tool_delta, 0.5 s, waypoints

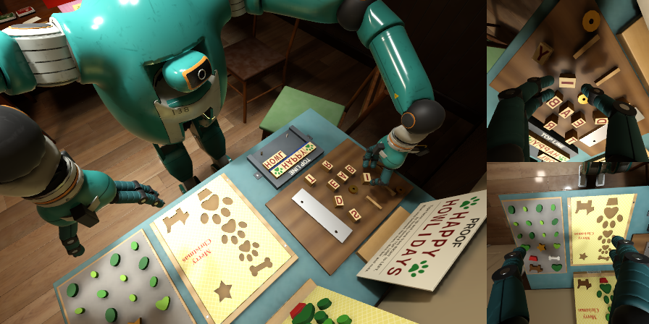R -233 399 127, 0 100 0, 78 0 63, 126, tips 0 -75 146, 12 74 147, -12 74 147. L 362 602 333, 0 100 0, -9 0 -100, 41, tips 0 29 146, 12 -29 146, -12 -29 146. Base. Camera 664, -2 85 53, 100 3 0

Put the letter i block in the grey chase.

L498499519500500500501t500500500i500500500m500500500
